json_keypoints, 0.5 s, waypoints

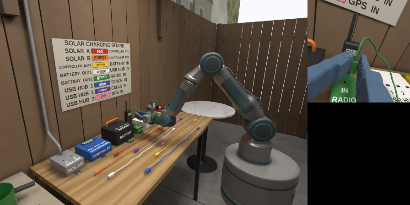R 677 243 128, 100 -2 -9, -2 -100 1, 11. Base. Camera -135 985 513, 65 -71 -27, -74 -67 0
{"arm": {"points": [557.7, 245.6, 138.6, 677.5, 258.5, 127.7, 676.8, 227.4, 128.2]}, "base": [0.0, 0.0, 0.000]}

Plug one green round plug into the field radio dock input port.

{"arm": {"points": [586.2, 248.5, 111.8, 705.9, 256.9, 101.0, 705.6, 236.9, 101.4]}, "base": [-0.1, 0.0, 0.000]}
